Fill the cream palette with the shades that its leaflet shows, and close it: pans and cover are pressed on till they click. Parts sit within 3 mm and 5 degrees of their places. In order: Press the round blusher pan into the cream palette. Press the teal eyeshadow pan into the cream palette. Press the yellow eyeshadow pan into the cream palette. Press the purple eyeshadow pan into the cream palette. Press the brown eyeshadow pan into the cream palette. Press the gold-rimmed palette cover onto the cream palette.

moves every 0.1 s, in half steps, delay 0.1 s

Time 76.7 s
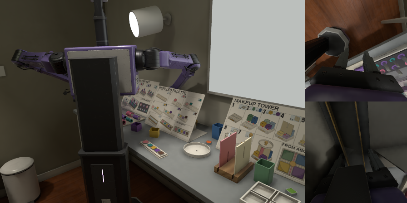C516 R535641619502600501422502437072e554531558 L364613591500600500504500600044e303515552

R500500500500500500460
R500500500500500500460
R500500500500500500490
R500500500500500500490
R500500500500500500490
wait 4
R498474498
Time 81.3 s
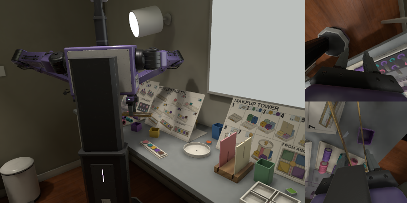C516 R457619581500600500478500402056e532526580 L364613591500600500504500600044e303515553

hold
hold
hold
B499500497
B496500490
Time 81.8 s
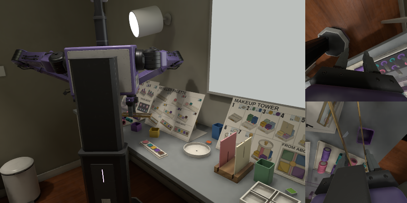C516 R456619580500600500478500402056e532526580 L364613591500600500504500600044e303515553

R500500500 B492500478
L502498498 B488500467
B485500458
L502498498 B481501449
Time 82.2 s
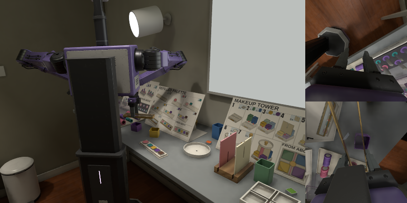C516 R462619575500600499470499404056e536526571 L371613593500600500512500599044e306515558

B478501441
R502498498 L502500500 B476501434
B475501430
B474501425
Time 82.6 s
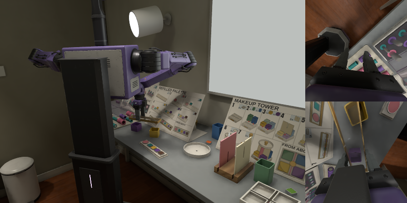C516 R475619556500600500450500413056e547526533 L390613594500600500533500594044e321514575

B474501424
B474501423
B474501424
B475501427
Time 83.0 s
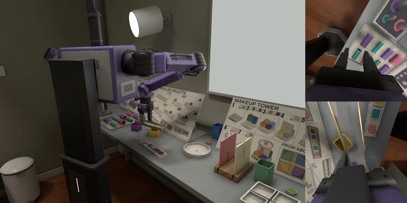C516 R484619533500600500432500427056e548526495 L409613590500600500554500584044e338514588

B477501432
B480501438
B482501446
B486500456
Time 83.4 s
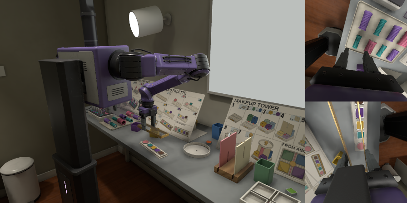C516 R486619514500600500420500440056e543526465 L424613583500600500568500573044e353514594

R498500501 L498500501 B490500467
B494500478
hold
R500500503 L498500501
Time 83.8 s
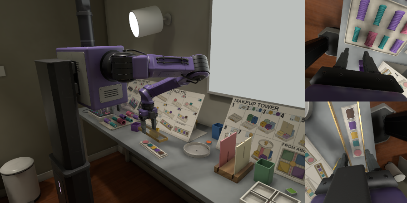C516 R486619508500600500416500446056e540526455 L428613581500600500573500569044e358514596

hold
L498500501
R500500500
hold
